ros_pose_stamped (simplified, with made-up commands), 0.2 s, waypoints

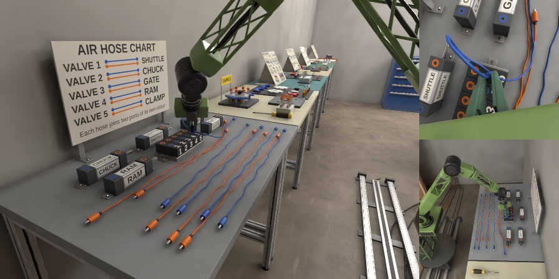R 915 -58 56, 24 -44 -87, -88 -48 -1, 11. Base. Camera 472 704 371, 41 -83 -37, -90 -44 1
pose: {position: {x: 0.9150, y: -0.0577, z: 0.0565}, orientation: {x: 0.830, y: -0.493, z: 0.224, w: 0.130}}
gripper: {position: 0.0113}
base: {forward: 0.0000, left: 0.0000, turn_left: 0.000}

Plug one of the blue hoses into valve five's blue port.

pose: {position: {x: 0.9150, y: -0.0577, z: 0.0565}, orientation: {x: 0.831, y: -0.494, z: 0.221, w: 0.129}}
gripper: {position: 0.0215}
base: {forward: -0.0001, left: -0.0004, turn_left: 0.000}
